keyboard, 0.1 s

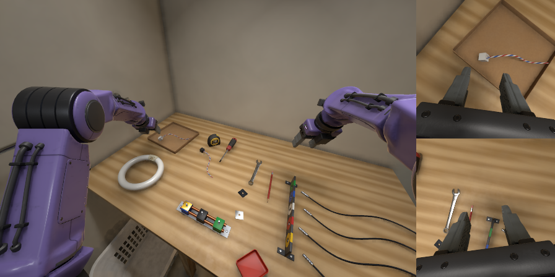R 366 354 433, 4 92 38, 100 -1 -8, 53. L -290 438 639, 4 82 58, 100 0 -6, 49. Base. Head 17 37. Camera 559, 0 61 79, 100 0 0

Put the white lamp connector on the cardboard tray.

L> r1
